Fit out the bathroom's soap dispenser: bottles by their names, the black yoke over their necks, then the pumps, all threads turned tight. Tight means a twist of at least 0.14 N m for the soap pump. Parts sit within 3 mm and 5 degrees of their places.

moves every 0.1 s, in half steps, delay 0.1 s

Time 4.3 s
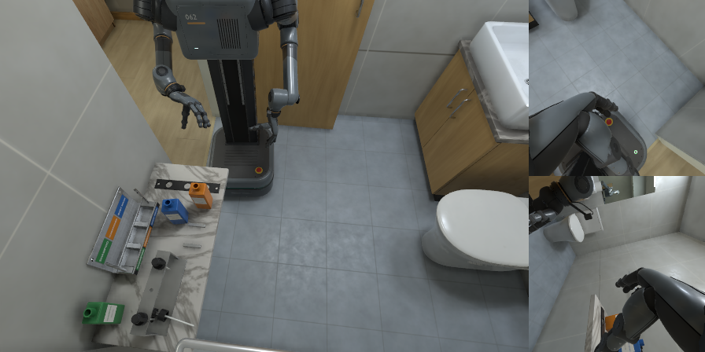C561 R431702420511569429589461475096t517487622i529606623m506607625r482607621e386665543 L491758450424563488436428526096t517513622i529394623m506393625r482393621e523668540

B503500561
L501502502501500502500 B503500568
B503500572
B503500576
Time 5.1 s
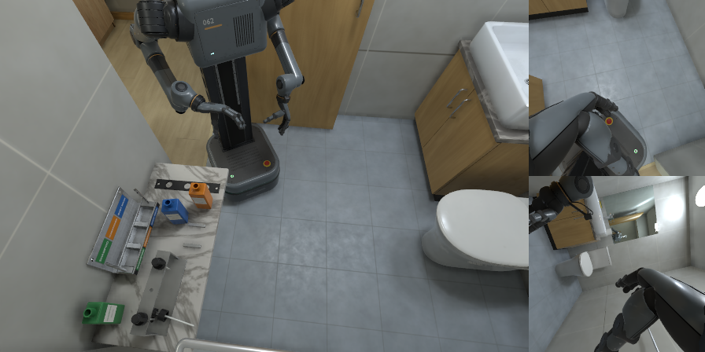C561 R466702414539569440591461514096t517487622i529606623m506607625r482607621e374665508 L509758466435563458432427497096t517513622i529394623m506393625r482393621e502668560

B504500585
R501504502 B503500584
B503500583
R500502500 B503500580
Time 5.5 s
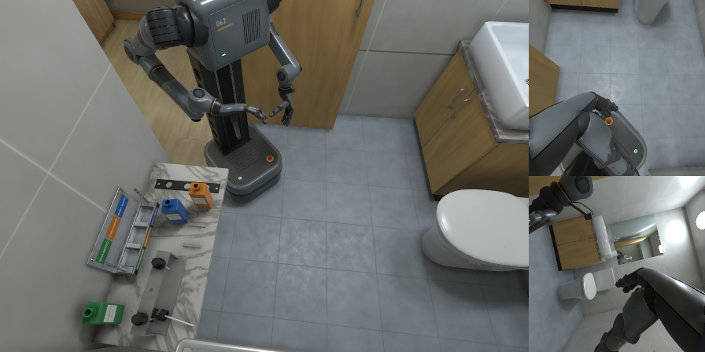C561 R487702417553569451585461536096t517487622i529606623m506607625r482607621e375665486 L515758478447563443434427480096t517513622i529394623m506393625r482393621e485668568

B504500577
B503500573
B503500567
B503500561
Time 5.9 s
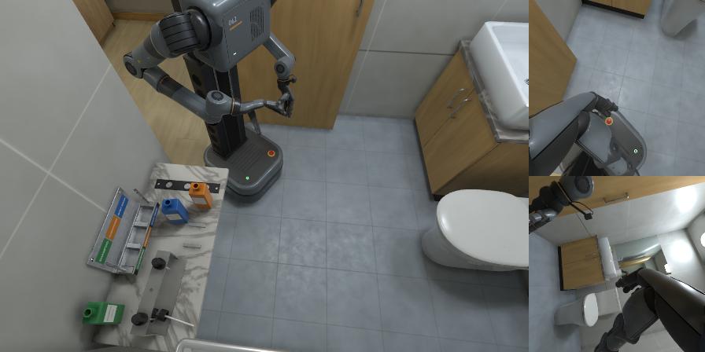C561 R504702425563569464574461554096t517487622i529606623m506607625r482607621e380665466 L518758490461563433440427466096t517513622i529394623m506393625r482393621e469668571

B503500555
B502500548
B501500540
R497502500 B501500533
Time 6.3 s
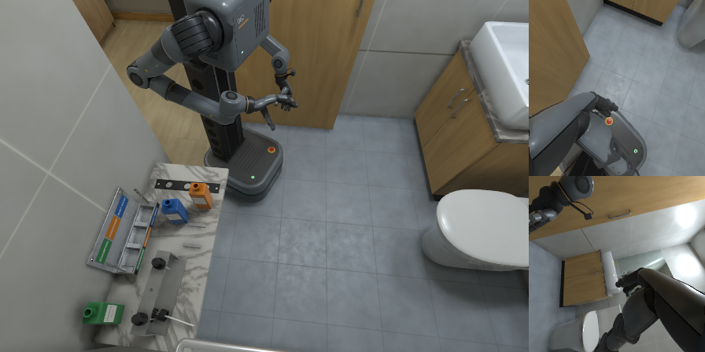C561 R516702432567569475565461565096t517487622i529606623m506607625r482607621e387665452 L519758499472563428447427457096t517513622i529394623m506393625r482393621e456668571

B501500525
B501500516
L500502497 B501500508
B502500501
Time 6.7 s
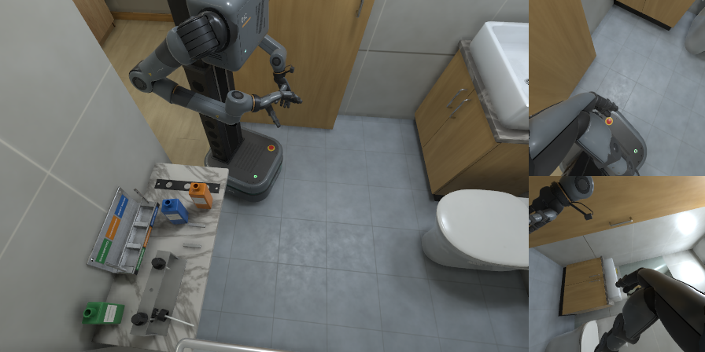C561 R519702436569569479560461569096t517487622i529606623m506607625r482607621e390665447 L519758503477563426450427454096t517513622i529394623m506393625r482393621e450668571

B507500496
B515500491
B523500487
B531500484
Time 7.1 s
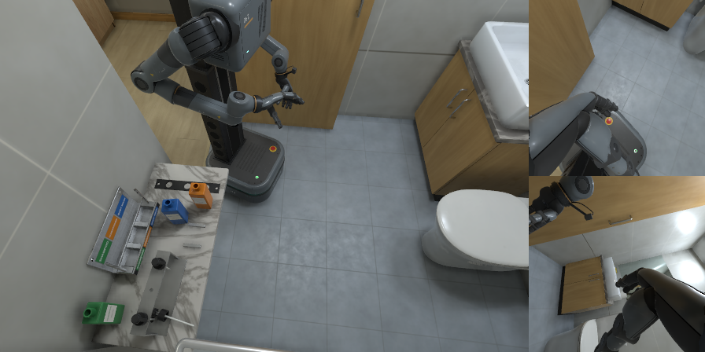C561 R522702433569569478561461569096t517487622i529606623m506607625r482607621e393665446 L522758500476563426449427455096t517513622i529394623m506393625r482393621e454668569

B537499482
B544499478
R500502497 L502504499 B549499475
B554499473
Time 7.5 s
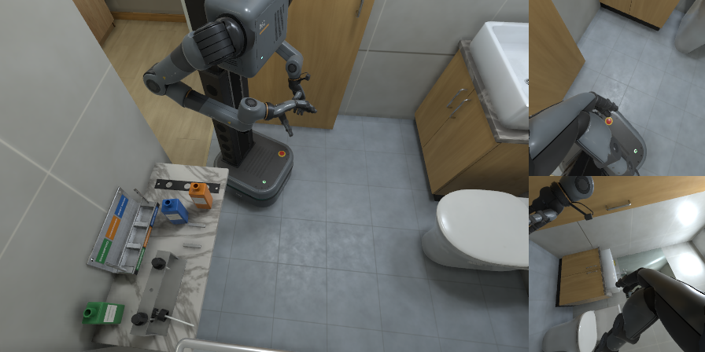C561 R532702424568569475565461565096t517487622i529606623m506607625r482607621e404665443 L536758491472563427446427457096t517513622i529394623m506393625r482393621e472668562

B559498470
B563498467
B566498466
B570498465
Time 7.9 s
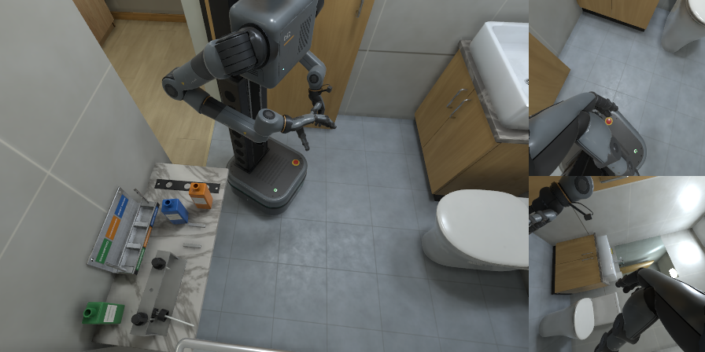C561 R550702403565569468571461558096t517487622i529606623m506607625r482607621e422664436 L560758469465563431442427463096t517513622i529394623m506393625r482393621e500668549

B571498464
B572498463
B572497463
B571497463
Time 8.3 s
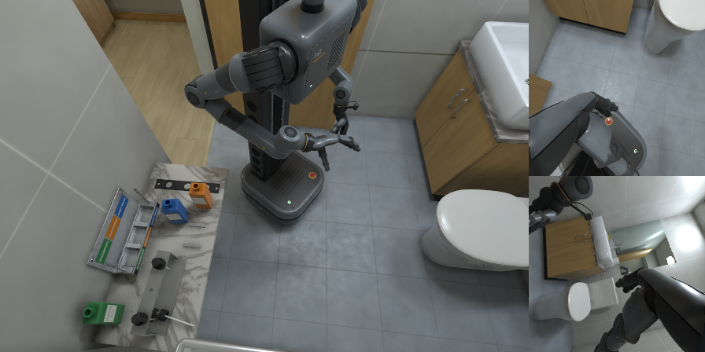C561 R567702379561569461577461550096t517487622i529606623m506607625r482607621e443664426 L585758444458563435439427469096t517513622i529394623m506393625r482393621e534668530

B570498465
B569498467
B566498467
B561498468
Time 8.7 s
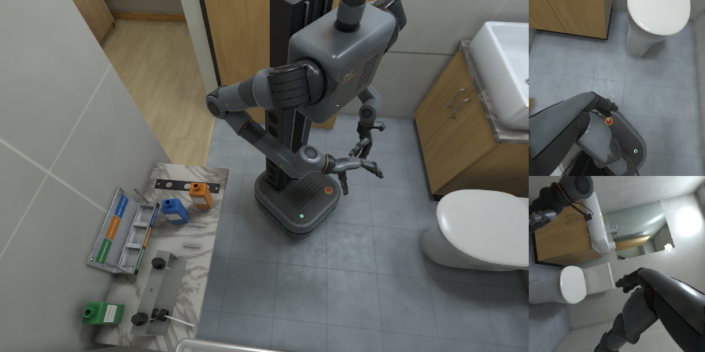C561 R581702354556569455582461541096t517487622i529606623m506607625r482607621e463664414 L605758416451563440436427476096t517513622i529394623m506393625r482393621e564668507

B556498471
B551498474
B546499477
B541499481
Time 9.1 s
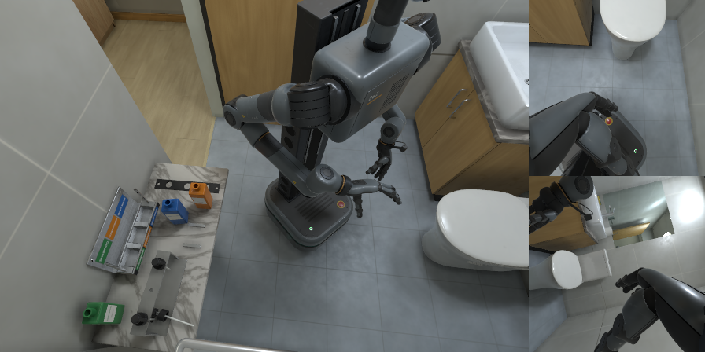C561 R588702335552569451585461535096t517487622i529606623m506607625r482607621e478665403 L618758395446563444434427481096t517513622i529394623m506393625r482393621e587668487

B534499484
R500502503 B526499487
B519499491
B511499495
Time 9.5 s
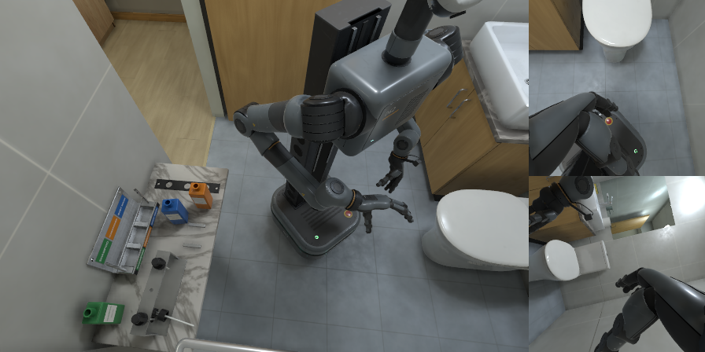C561 R594702321549570448587461530096t517487622i529606623m506607625r482607621e487665395 L627758379443563447433427485096t517513622i529394623m506393625r482393621e600668473

B504499497
B502499493
B505499483
B508499470
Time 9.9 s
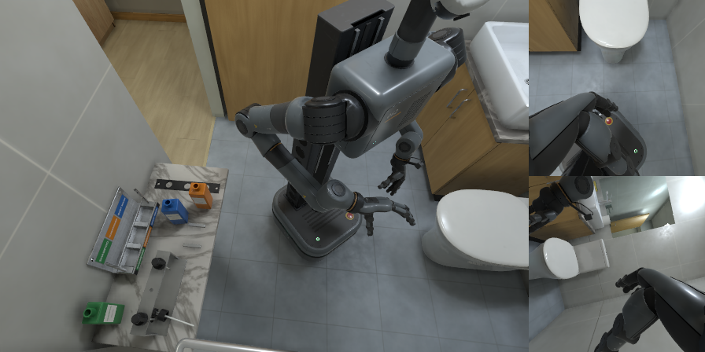C561 R594702319549569447587461529096t517487622i529606623m506607625r482607621e488665393 L627758377443563448433427486096t517513622i529394623m506393625r482393621e603668470

B511499460
R500504497 B514499453
R497502500 B517499446
B519498439
